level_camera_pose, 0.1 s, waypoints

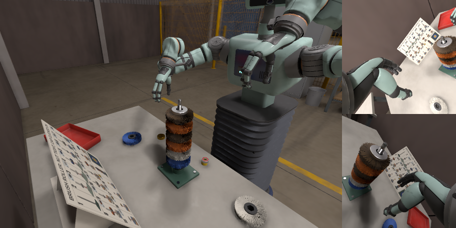R -31 283 700, 0 100 0, -53 0 -85, 69, tips 13 -1 105, 20 80 105, 6 80 106. L 212 138 437, 0 100 0, 88 0 47, 52, tips 13 -7 105, 20 -72 105, 5 -72 105. Base. Camera 585, 0 46 89, 100 0 0
R492571425500600500447500415069t500500500i500500500m500500500 L553535359500600500588500547052t500500500i500500500m500500500 B500500500

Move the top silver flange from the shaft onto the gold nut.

R499556410500600500447500415069 L553534359500600500588500547052 B501501500
